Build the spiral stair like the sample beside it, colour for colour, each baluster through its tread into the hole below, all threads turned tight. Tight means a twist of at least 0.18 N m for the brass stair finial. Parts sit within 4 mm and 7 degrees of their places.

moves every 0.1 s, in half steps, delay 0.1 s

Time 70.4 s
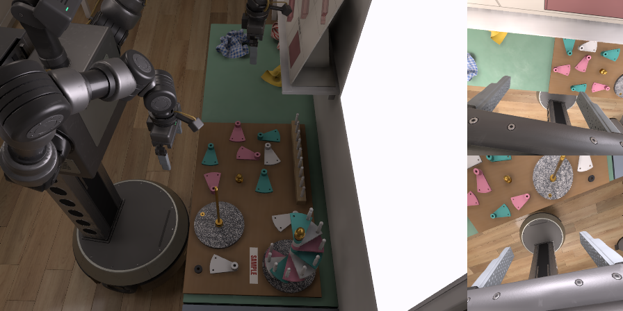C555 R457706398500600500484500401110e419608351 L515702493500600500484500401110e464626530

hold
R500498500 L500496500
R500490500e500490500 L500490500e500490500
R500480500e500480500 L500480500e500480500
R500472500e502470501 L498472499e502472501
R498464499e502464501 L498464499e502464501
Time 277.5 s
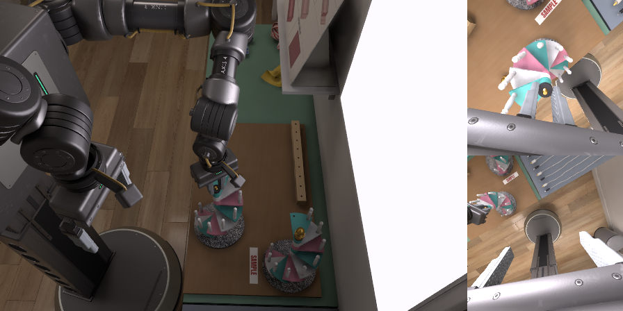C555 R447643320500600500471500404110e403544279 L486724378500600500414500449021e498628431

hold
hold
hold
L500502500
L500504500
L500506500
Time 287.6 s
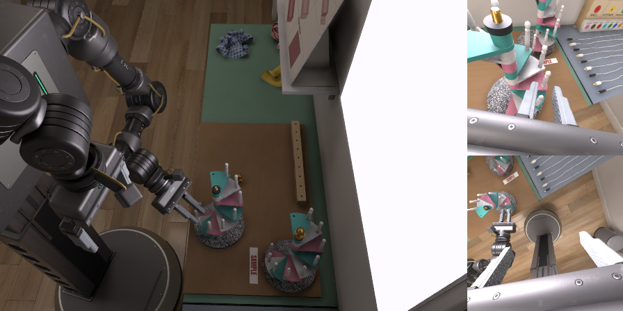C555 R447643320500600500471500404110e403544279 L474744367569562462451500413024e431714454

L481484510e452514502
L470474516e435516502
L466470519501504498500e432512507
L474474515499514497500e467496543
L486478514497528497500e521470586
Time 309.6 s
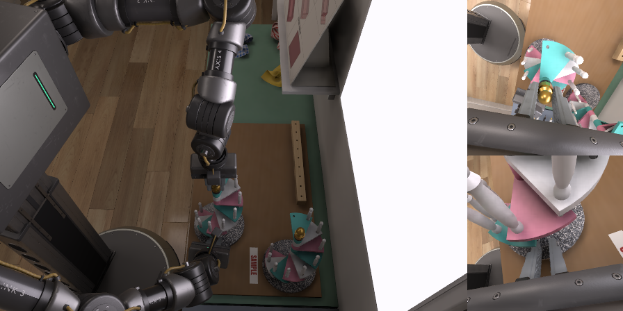C555 R484777364511571569599500484014e432691289 L486722378500600500598500482023e497615425

L501502498500604500500
L501502498500602500500
L501502498500604500500
L501502498500604500500
L501500498500600500500
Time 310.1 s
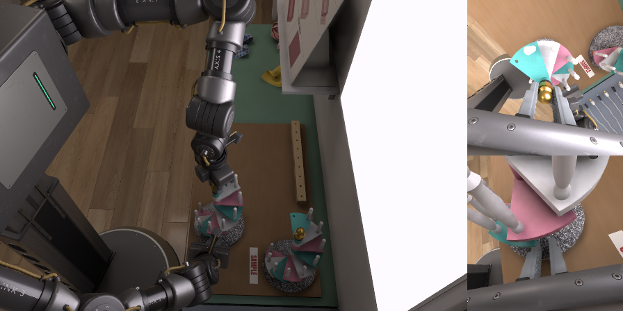C555 R484777364511571569599500484014e432691289 L486722378501600500541500409023e497613424

R497514501 L500500500499576502500
L500500500499546502512
L500500500500508500500
L500500500500474500500
L503500499500434500500
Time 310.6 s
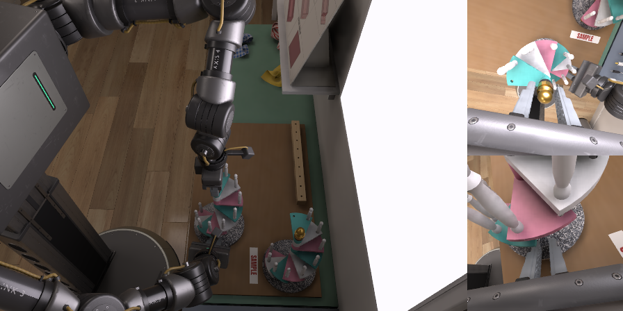C555 R484777364511571569599500484014e432691289 L486722378501600500499500400035e497612423

L504502500500406500500
L504502502500396500500e504512512
L502502501499394502500
L503500499500392500500
L502500501500392500500e503512510
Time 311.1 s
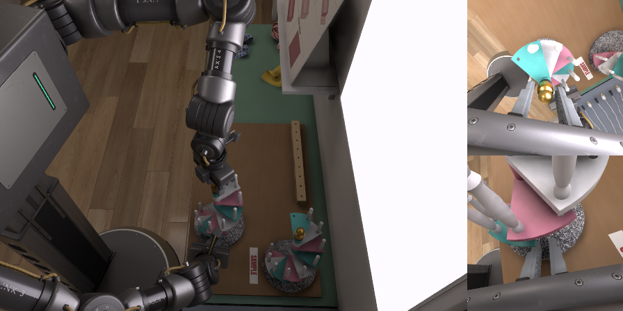C555 R484777364511571569599500484014e432691289 L486722378500600500577500436035e497616426

L502502501500392500500
L502502501500392500500
L503502499500392500500
L503502499500392500500e503512510
L502500501500392500500
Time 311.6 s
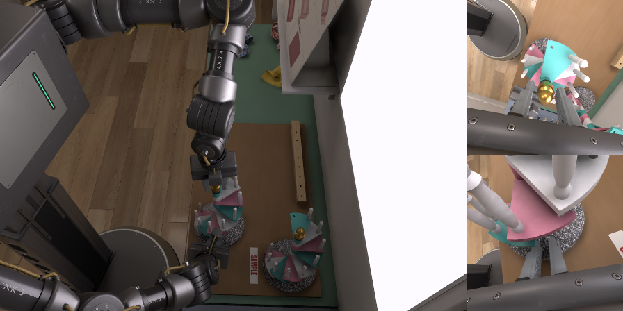C555 R484777364511571569599500484014e432691289 L486722378500600500595500532035e498620428

R497512501 L502500501500392500500
L502502501500392500500e500514504
L502502501500392500500
L502500501500394500500
R497514501 L502502501500392500500e500510504
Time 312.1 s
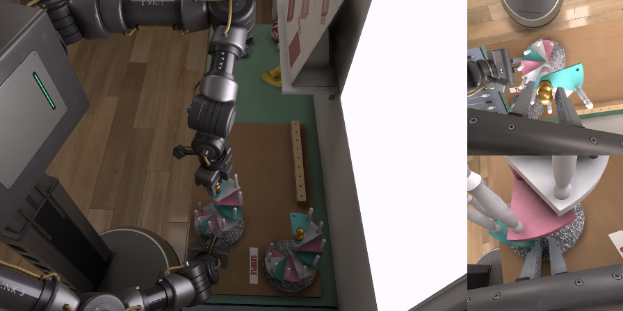C555 R484777364511571569599500484014e432691289 L486722378500600500524500597035e498624430

L503502499500392500500
L503500499500392500500
L502502501500392500500
L502502501500392500500
L502502501500394500500e501494498
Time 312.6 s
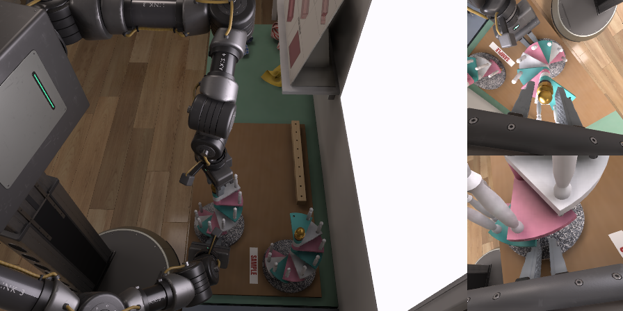C555 R484777364511571569599500484014e432691289 L486722378501600500430500571035e498628432

L502502501499392502500e501484498
L503500499499392502500
R497512501 L503500499500394500500
L502502501500394500500e500510504
L502500501500398500500e500486496
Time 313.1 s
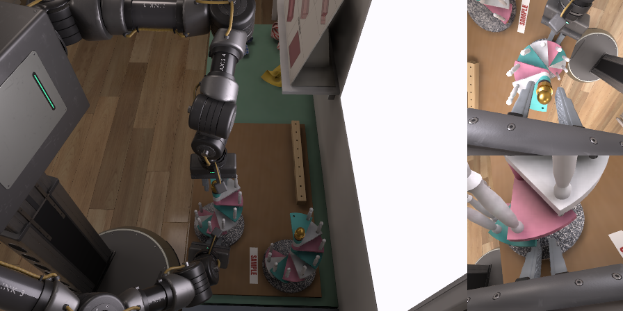C555 R484777364511571569599500484014e432691288 L486722378500600500402500479035e498628432

L502500501500424500500
L503500499500454500465
R497514501 L501502503499472502500
L502502501499484502500
L502502501500492500500
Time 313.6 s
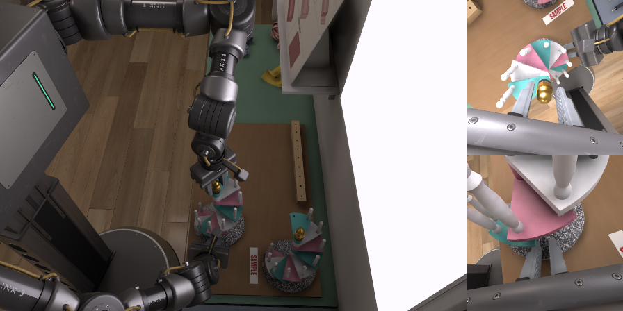C555 R484777364511571569599500484014e432691289 L486722378500600500427500432024e498627432

hold
hold
hold
hold
L501502498500516500500e500492494
L503504499500536500500
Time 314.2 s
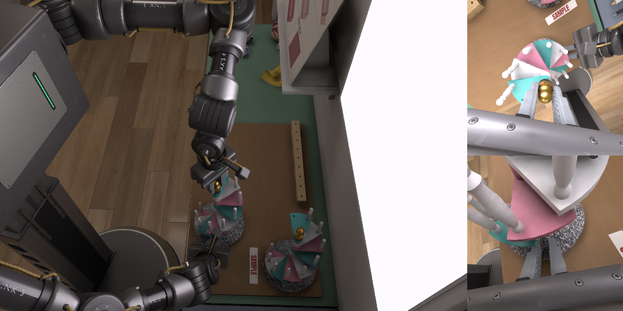C555 R484777364511571569599500484014e432691289 L486722378500600500425500434023e498627432

L503504499500566500500
L501504498500594500500
L501504498500608500500e499486491
L501504498500610500500
L501504498500610500500
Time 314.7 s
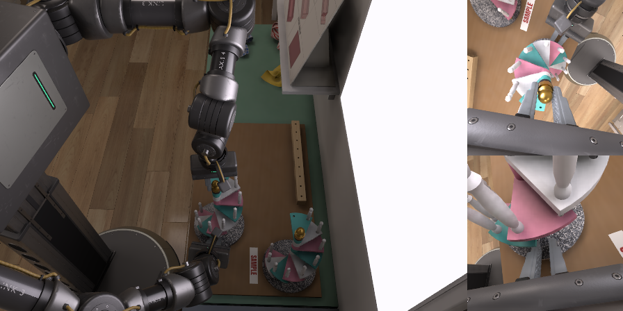C555 R484777364511571569599500484014e432691288 L486722378500600500400500510023e498623430

R497512501 L501504498500610500500e499484491
L501504498500610500500
L501504498500610500500
L501504498500610500500e499484491
L501504498500610500500
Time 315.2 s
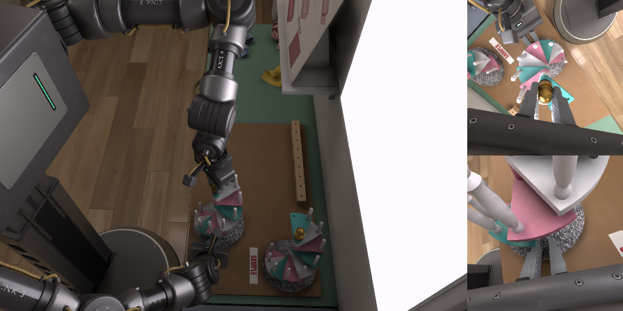C555 R484777364511572569599500484014e432692288 L486722378500600500456500590023e498619428

R497514501 L501504498500610500500
L501504498500610500500
L501504498500608500500e498484488
L500504500500610500500
L500504500500610500500e500496496
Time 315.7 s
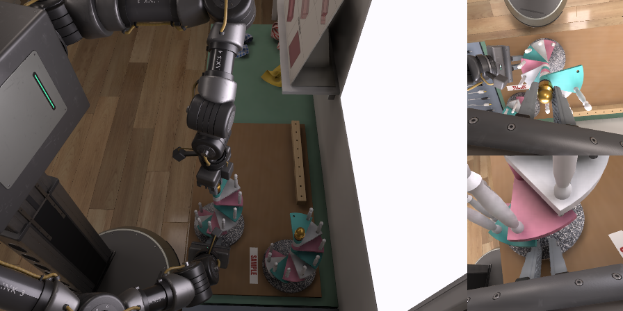C555 R484777364511571569599500484014e432691289 L486722378500600500554500584023e497615425

L500504500500610500500e501506503
L500504500500610500500
L500504500500608500500
L500504500500608500500e501504503
L500504500500610500500
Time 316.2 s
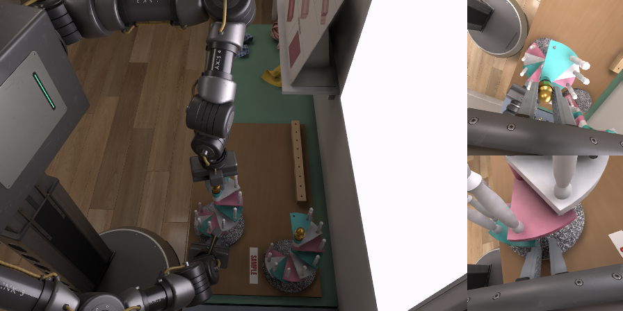C555 R484777364511571569599500484014e432691289 L486722378500600500600500498023e497615425

L502504501500608500500
L502504501500608500500
L502504501500610500500e501510507
L502504501500608500500
L503504499500608500500
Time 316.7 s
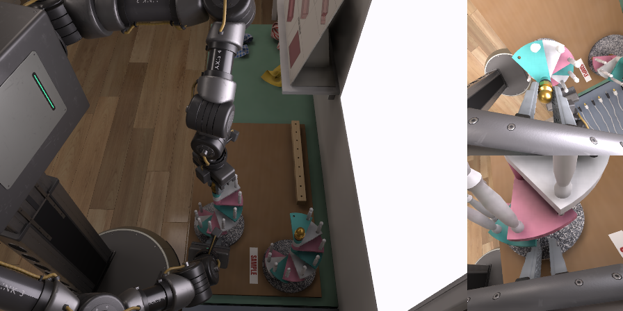C555 R484777364511571569599500484014e432692288 L486722378500600500551500414023e497615426

R497512501 L503504499500604500500
L503502499500578500500
L503502499500546500512
R497514501 L503502499500510500500
L503502499500474500500
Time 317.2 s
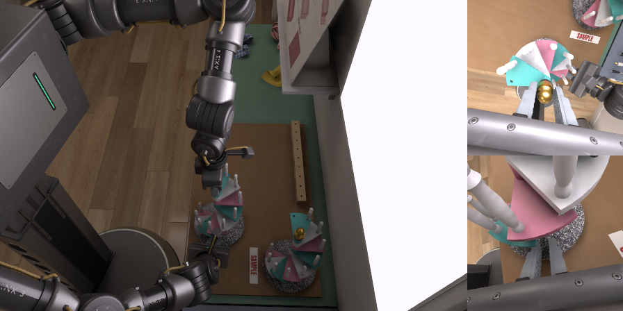C555 R484777364511571569599500484014e432691288 L486722378500600500495500400035e497614424

L502502501500436500500
L504502502500406500500
L504500502500394500500e501510503
L502500501500394500500
L500502500500392500500
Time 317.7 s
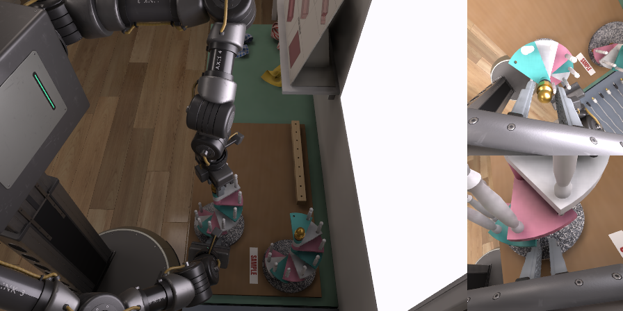C555 R484777364511571569599500484014e432691289 L486722378501600500570500428035e498616426

L502502501499392502500
L504502502499392502500
L502502501500392500500e501512507
L503500499500392500500
L503500499500394500500
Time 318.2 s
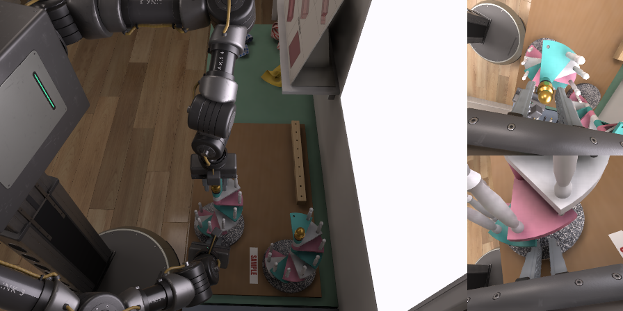C555 R484777364511571569599500484014e432691289 L486722378500600500598500521035e498621429

L502502501500392500500
L502502501500392500500e499514502
L502502501500394500500
L502502501500392500500
L502502501500392500500
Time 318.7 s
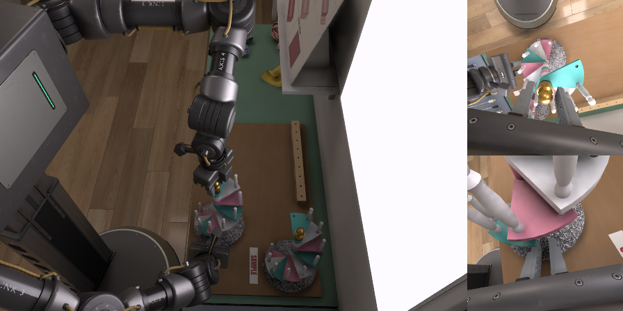C555 R484777364511571569599500484014e432691289 L486722378500600500534500594035e498625431

L503500499500392500500e501510503
L503500499499392502500
L502500501499394502500
R497512501 L502502501500394500500e502498496
L502502501502392501500e502484490
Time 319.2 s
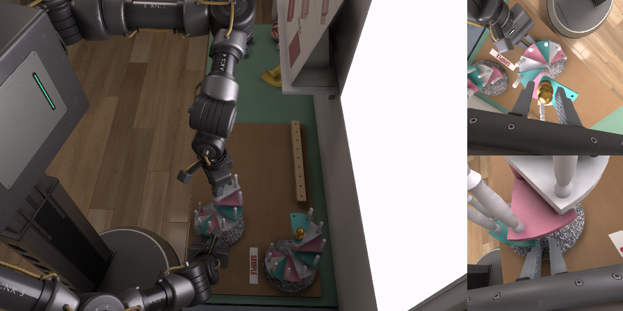C555 R484777364511571569599500484014e432691289 L486722378500600500438500579035e498628432

L503502499500392500500
L503502499500394500500
R497514501 L502500501500394500500e500502500
L501500503500394500500e501488498
L502502501499394502500e503492497
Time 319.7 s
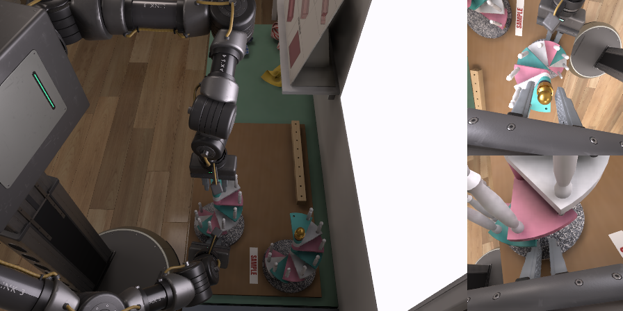C555 R484777364511571569599500484014e432691289 L486722378501600500401501489035e498627431

L503502499499398502500
L504500500500424500500
L502502501500454500465
L502502501500474500500
L502502501500484500500
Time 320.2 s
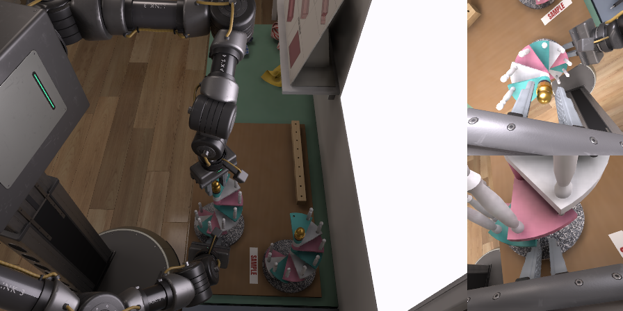C555 R484777364511571569599500484014e432691289 L486722378500600500425500434025e498629432

L502500501500492500500
hold
R497512501
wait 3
L500502500499516502500
L500502500499536502500
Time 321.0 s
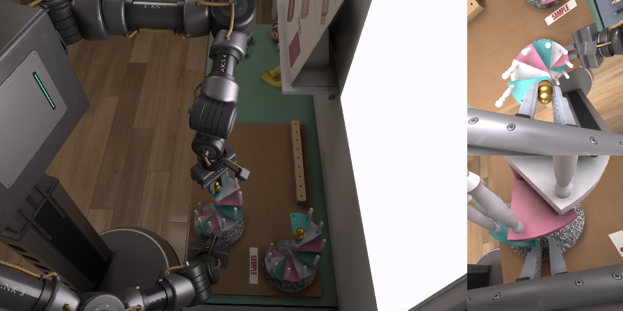C555 R484777364511571569599500484014e432691289 L486722378501600500426500432023e498629432

L500502500500566500500e500486494
L500502500500592500500
L501502498500606500500
R497514501 L501502498500608500500
L500502500500610500500e499482491
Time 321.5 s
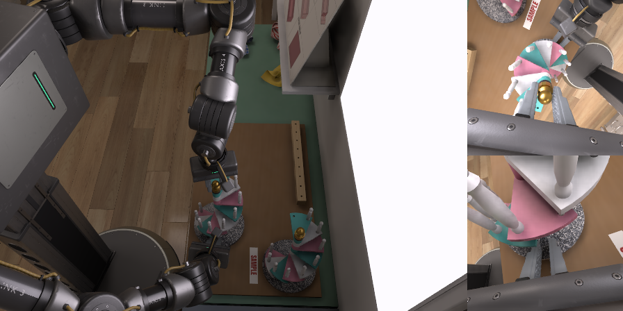C555 R484777364511571569599500484014e432691289 L486722378500600500400500501023e498626431

L502502501500608500500
L503502499500610500500
R497512501 L503502499500608500500
L503502499500608500500
L503502499500610500500e498484488
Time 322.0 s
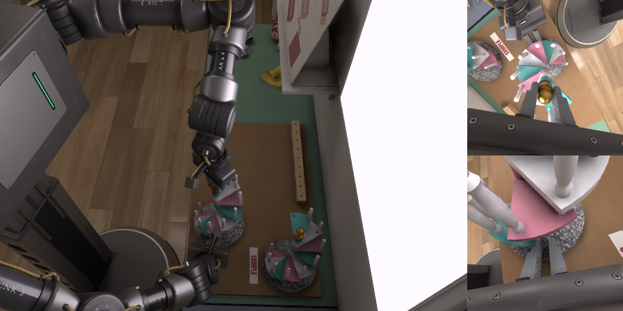C555 R484777364511571569599500484014e432691289 L486722378500600500448500586023e498622429

L503502499500606500500
L503502499500608500500
R497514501 L503502499500608500500e498482488
L503502499500608500500
L503502499500608500500
